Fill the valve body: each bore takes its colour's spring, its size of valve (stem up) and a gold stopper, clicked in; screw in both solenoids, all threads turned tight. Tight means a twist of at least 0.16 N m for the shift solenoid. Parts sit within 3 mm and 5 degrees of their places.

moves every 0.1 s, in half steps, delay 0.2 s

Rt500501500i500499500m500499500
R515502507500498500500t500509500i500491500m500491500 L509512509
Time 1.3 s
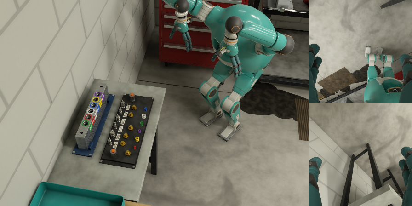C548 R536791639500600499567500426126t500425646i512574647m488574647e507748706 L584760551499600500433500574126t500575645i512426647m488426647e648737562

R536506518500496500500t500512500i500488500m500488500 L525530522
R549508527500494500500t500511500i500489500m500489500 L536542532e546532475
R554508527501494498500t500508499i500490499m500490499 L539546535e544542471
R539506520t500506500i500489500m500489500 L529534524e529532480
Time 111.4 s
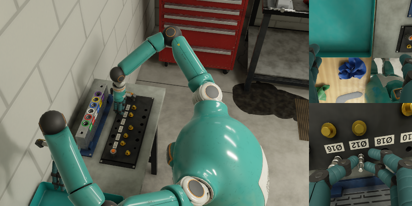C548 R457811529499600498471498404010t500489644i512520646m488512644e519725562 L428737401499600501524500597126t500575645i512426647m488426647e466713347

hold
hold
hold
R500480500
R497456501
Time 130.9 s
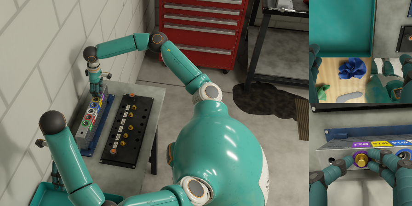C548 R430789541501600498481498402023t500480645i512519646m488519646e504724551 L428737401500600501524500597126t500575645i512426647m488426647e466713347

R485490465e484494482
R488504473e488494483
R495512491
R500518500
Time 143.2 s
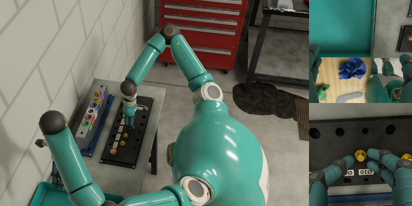C548 R471811505500600497481497402021t500481645i512519647m488518647e516719557 L428737401499600501524500597126t500575645i512426647m488426647e466713347

R502516501
hold
hold
hold
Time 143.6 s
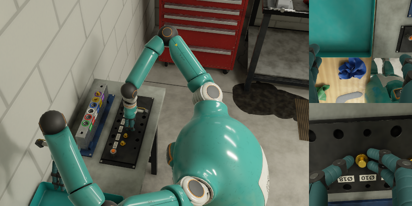C548 R471814506500600497481497402021t500481645i512519647m488518647e514720557 L428737401499600501524500597126t500575645i512426647m488426647e466713347

Rt500506499m500493498
hold
Rt500506499m500493498
Rt500506499m500494498
Rt500506499m500494498
Rm500494497
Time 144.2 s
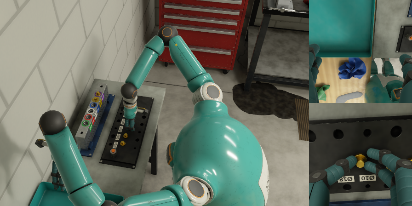C548 R471814506500600497481497402012t500486644i512519647m488512645e515720557 L428737401499600501524500597126t500575645i512426647m488426647e466713347

Rt500506499
Rt500506499
Rm500494498
hold
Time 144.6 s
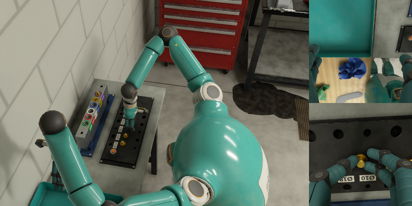C548 R471814506500600497481497402010t500489645i512519647m488513645e515720557 L428737401499600501524500597126t500575645i512426647m488426647e466713347

hold
R500480500
R495460502
R474444510e514478498
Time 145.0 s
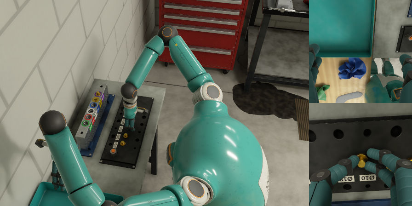C548 R472814506500600497481497402010t500489645i512519647m488513645e515720558 L428737401500600501524500597126t500575645i512426647m488426647e466713347

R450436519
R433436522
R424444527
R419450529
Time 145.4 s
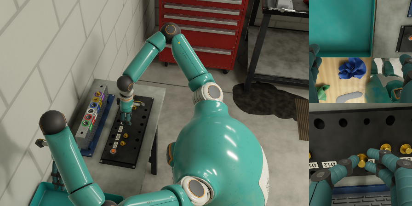C548 R464801508499600497481497402010t500489645i512519647m488513645e516716556 L428737401499600501524500597126t500575645i512426647m488426647e466713347

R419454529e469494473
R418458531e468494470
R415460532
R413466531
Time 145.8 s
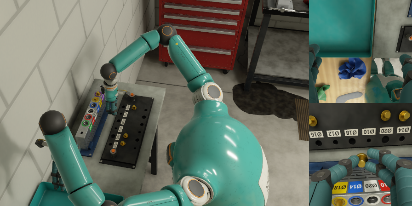C548 R447790515500600497481497402009t500490645i512519647m488513645e510716551 L428737401500600500524500597126t500575645i512426647m488426647e466713347

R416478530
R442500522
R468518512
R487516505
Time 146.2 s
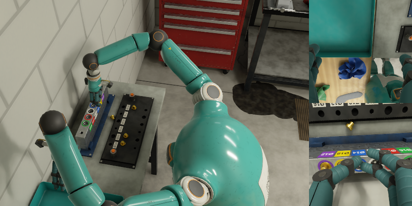C548 R428785521500600496482497402002t500494644i512519647m488507643e500720544 L428737401499600500524500597126t500575645i512426647m488426647e466713347

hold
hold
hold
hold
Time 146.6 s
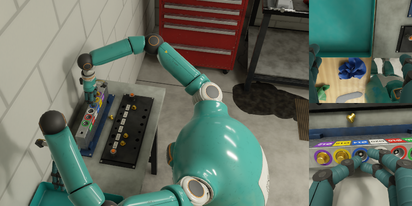C548 R427787522500600497482497402002t500494644i512519647m488506643e499721544 L428737401499600501524500597126t500575645i512426647m488426647e466713347

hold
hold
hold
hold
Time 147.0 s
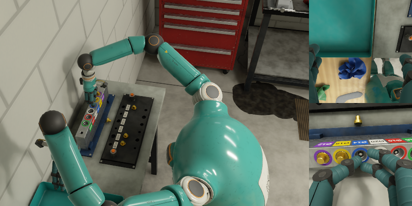C548 R427787522499600497481497402002t500494644i512519647m488506643e499721544 L428737401499600501524500597126t500575645i512426647m488426647e466713347

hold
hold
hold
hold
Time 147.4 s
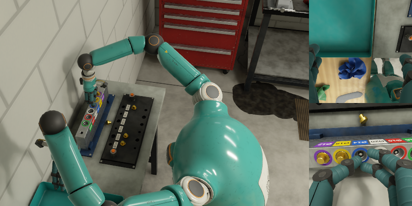C548 R427787522499600497481497402002t500494644i512519647m488506643e499721544 L428737401499600501524500597126t500575645i512426647m488426647e466713347

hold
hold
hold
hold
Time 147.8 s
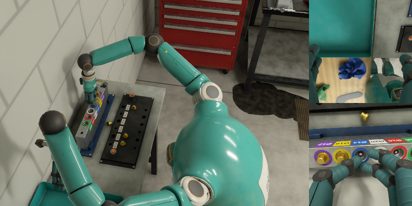C548 R427787522499600497481497402002t500494644i512519647m488506643e499721544 L428737401499600501524500597126t500575645i512426647m488426647e466713347

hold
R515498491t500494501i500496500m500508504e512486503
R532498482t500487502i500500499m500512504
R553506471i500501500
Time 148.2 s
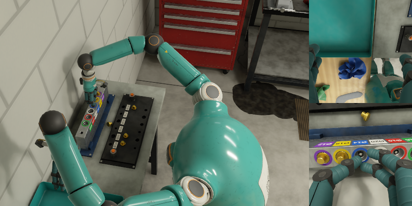C548 R428787521500600497482497402003t500493644i512518647m488508644e499720544 L428737401500600501524500597126t500575645i512426647m488426647e466713347

R565524463i500502500
R560546465t500497500e526494520
R550566472
R535580481
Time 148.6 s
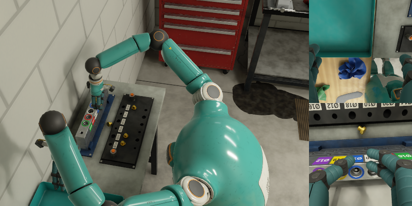C548 R439790515499600497481497402020t500481646i512518647m488518647e506717549 L428737401500600501524500597126t500575645i512426647m488426647e466713347

R518582489
R507570494
R503548499e490512498
R500524500e493506497
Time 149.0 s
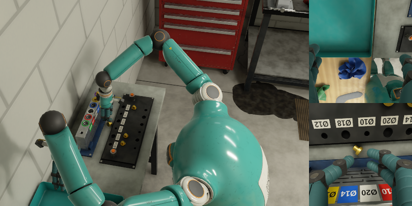C548 R445808511500600497481497402021t500481646i512519647m488518647e504723550 L428737401499600501524500597126t500575645i512426647m488426647e466713347

Re500500500
hold
R500500500
R500502500
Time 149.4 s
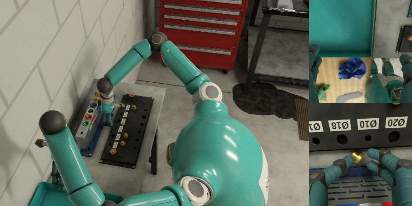C548 R445811511499600497481497402021t500481646i512519647m488518647e503723550 L428737401499600501524500597126t500575645i512426647m488426647e466713347

R499514502
R497524501
R482516485
R467500467
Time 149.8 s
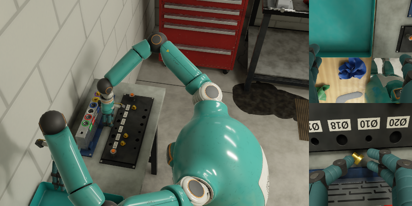C548 R445814512500600497481497402021t500481646i512519647m488518647e502725550 L428737401499600501524500597126t500575645i512426647m488426647e466713347

R458492457
R461492460
R473488472
R491482491e496490489
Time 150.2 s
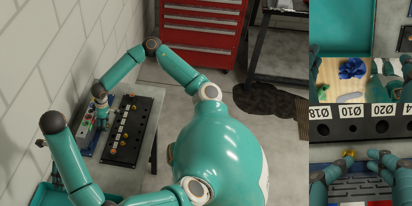C548 R436813503500600497481497402021t500481646i512519647m488518647e495727543 L428737401499600501524500597126t500575645i512426647m488426647e466713347

R513488524e519486517
R529502548e532494536
R524506539e524498529
hold
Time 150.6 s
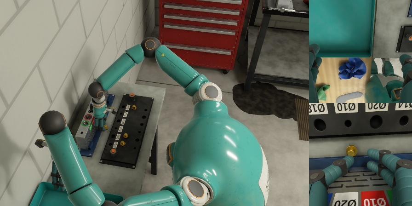C548 R439812509499600497481497402021t500481646i512519647m488518647e498725545 L428736401499600501524500597126t500575645i512426647m488426647e466713347

hold
hold
R499500497
R500504496
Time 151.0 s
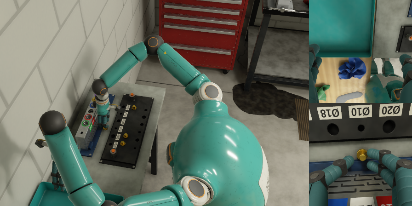C548 R440812509500600497481497402021t500481646i512519647m488518647e499725547 L428737401500600501524500597126t500575645i512426647m488426647e466713347

R500512496
R499520497
R500524500
R500524500
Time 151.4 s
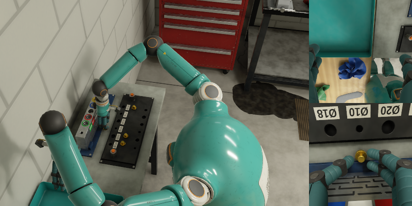C548 R440815508500600497481497402021t500481646i512519647m488518647e498726546 L428737401499600501524500597126t500575645i512426647m488426647e466713347

R500516500
hold
hold
hold
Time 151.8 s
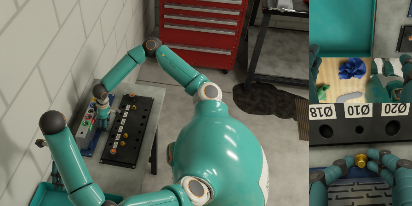C548 R440818508500600497481497402021t500481646i512519647m488518647e497728546 L428737401499600501524500597126t500575645i512426647m488426647e466713347

Rt500507499m500493498
hold
Rt500507499m500493498
Rt500507498m500494497
Rt500507498m500494497
Rt500507498
